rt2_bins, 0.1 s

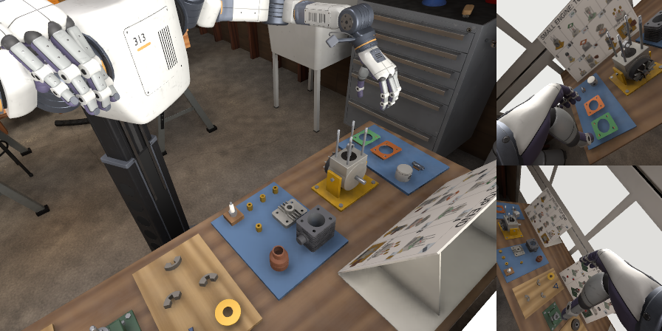R 292 -344 495, 0 0 -100, 100 0 0, 96, tips 15 -12 123, 21 106 124, 4 106 125, -13 107 122, -28 104 102. L 605 289 160, 1 -1 -100, -83 56 -2, 73, tips 15 -4 124, 21 -91 126, 4 -92 125, -12 -90 122, -27 -89 109. Base. Camera 659 -577 668, -37 65 -67, 91 41 -10

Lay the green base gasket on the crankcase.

0 128 128 128 128 128 128 0 128 128 128 128 128 128 128 128 128 128 128 128 128 128 128 128 128 112 128 128 128 78 128 128 128 128 128 128 128 128 128 128 128 128 128 128 128 128 128 128
